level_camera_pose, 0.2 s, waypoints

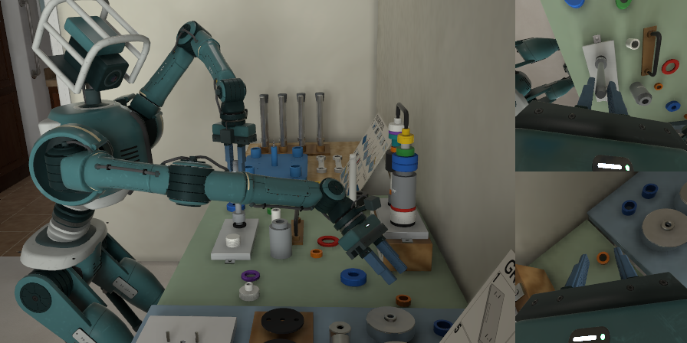R 257 529 976, 59 67 -45, -59 -1 -81, 46. L -77 407 1370, 0 100 -1, 87 0 -49, 24. Base. Camera 596, -1 29 96, 100 5 0
R564632494559567455441499419046 L481602592500600499587500451024 B500500500

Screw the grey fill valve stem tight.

L481602592500600499599500487024
